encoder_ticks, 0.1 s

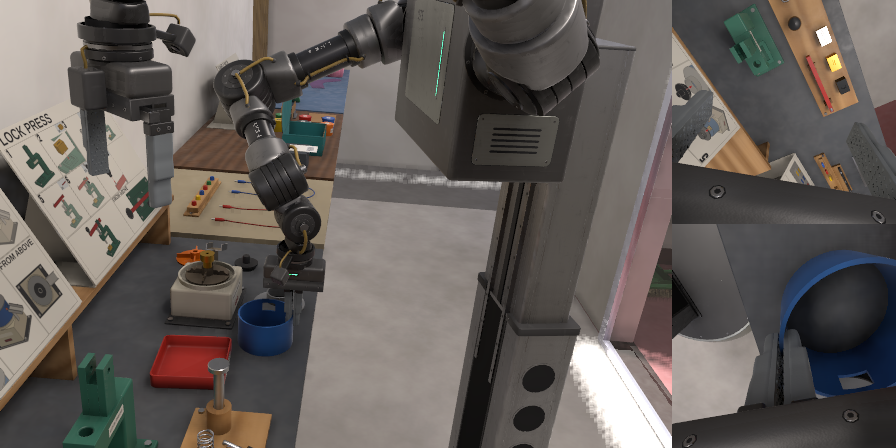R joints 68 1 -122 102 -63 -28 -70, 320 -48 57, 0 0 -100, 99 -16 0, 3. L joints 134 34 -137 100 -66 32 -173, 532 341 468, 0 0 -100, -64 77 0, 110. Torso joints 891. Base. Camera 410 965 685, -14 -91 -39, -99 13 7
2824,2057,662,3209,1334,1733,1252,3,3572,2437,489,3180,1301,2408,83,110,891,0,0,2048

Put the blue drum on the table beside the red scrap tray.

2824,2057,662,3208,1334,1734,1252,26,3572,2436,489,3180,1301,2408,83,110,891,0,0,2048
